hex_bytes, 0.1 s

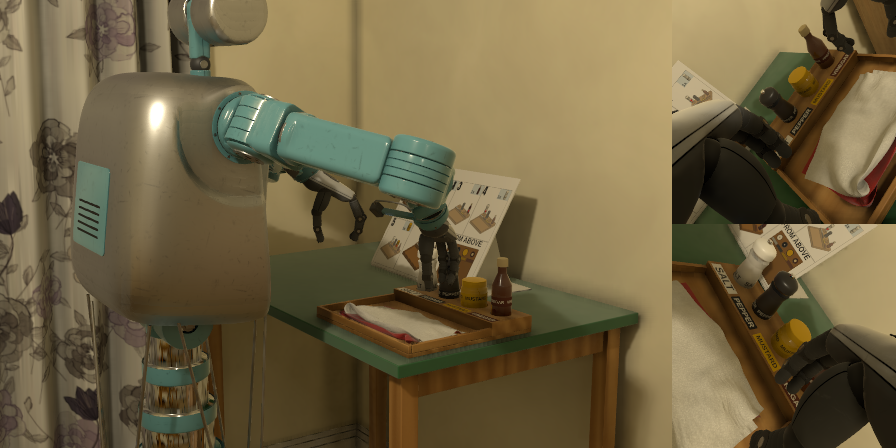R 187 392 1613, 0 100 0, 55 0 84, 50, tips 15 15 124, 21 79 126, 4 79 125. L 0 333 1766, 0 100 0, -97 0 -23, 55, tips 15 -12 124, 21 -82 125, 4 -82 125. Base. Camera 1294, 0 17 98, 100 1 0

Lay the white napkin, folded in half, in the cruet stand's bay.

done
